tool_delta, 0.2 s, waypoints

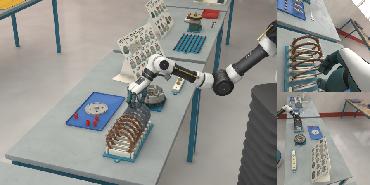R -1 878 1528, -9 100 -3, -80 -9 -60, 14, tips 15 32 124, 24 61 125, 6 61 125, -10 40 66, -22 39 59. Base. Camera 1054, 0 47 88, 100 -1 0

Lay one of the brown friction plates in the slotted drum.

R546550504500484478502t500499501i500502500m500500500r500500500l500500500 B500500500
